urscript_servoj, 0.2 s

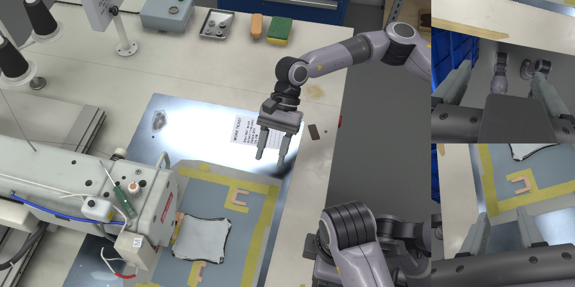R joints 95 32 -87 74 -56 65 -47, 550 -69 78, 6 70 -71, 99 -11 -2, 42. L joints 126 40 -96 98 120 -103 60, 399 195 173, 0 0 -100, 0 -100 0, 94. Torso joints 166. Camera 479 442 936, 20 -51 -84, -96 -28 -7
servoj([1.6629, 0.5551, -1.5179, 1.2864, -0.9688, 1.1309, -0.8163]) # right
rq_move(141) # right
servoj([2.1987, 0.7014, -1.6706, 1.7153, 2.0952, -1.8008, 1.0518]) # left
rq_move(0) # left
set_torso([0.166])

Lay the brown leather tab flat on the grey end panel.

servoj([1.5878, 0.6421, -1.4269, 1.2225, -0.8382, 1.3779, -1.1352]) # right
